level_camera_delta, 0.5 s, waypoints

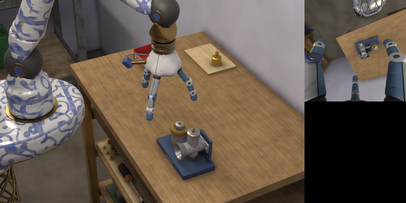R 26 787 1078, 0 100 0, 42 0 91, 142, tips 0 -82 147, 71 41 147, -71 41 147. Base. Camera 1094, 0 60 80, 100 0 0

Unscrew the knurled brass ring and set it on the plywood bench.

R499500499500500500500m500500500 B554587532
